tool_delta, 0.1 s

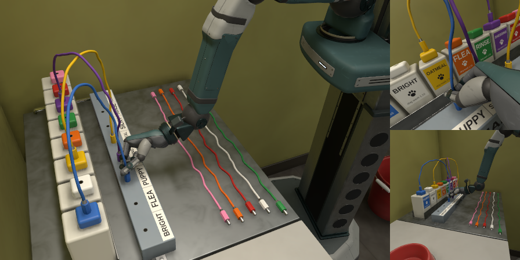R -171 641 606, -35 47 -81, -92 0 40, 0, tips 26 48 122, 17 50 124, 7 45 63. Base. Camera 726, 1 64 77, 100 -1 0

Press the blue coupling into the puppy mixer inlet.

R503499495500500500500t494516493i504481490m500500500 B500500500
